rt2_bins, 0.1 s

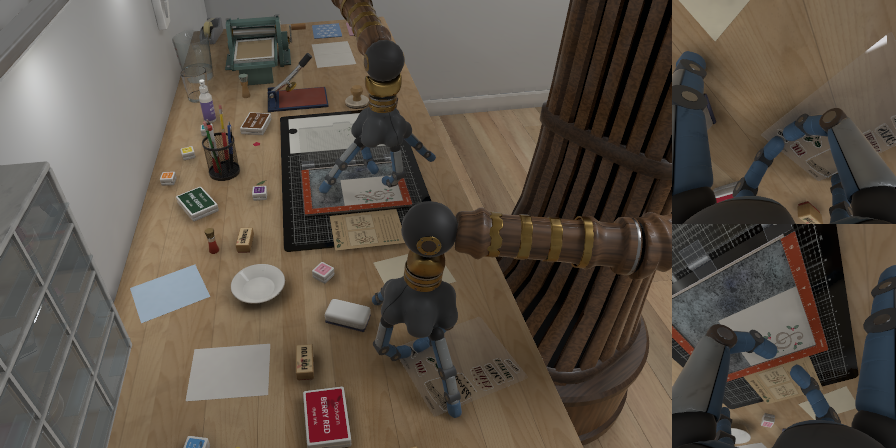R 424 -247 65, 5 3 -100, 11 99 3, 33, tips 0 -26 163, 144 0 159, 0 26 163, -146 0 157. L 654 146 5, 5 -1 -100, -98 17 -5, 6, tips 0 12 163, 132 0 169, 0 -14 163, -132 0 168. Base. Camera 1074 587 809, -41 -65 -64, -83 56 -5

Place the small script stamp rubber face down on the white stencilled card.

0 128 128 128 128 128 128 212 128 128 128 128 128 128 128 128 128 128 128 128 128 128 128 128 127 128 255 128 128 128 128 128 128 128 128 128 129 128 129 128 128 128
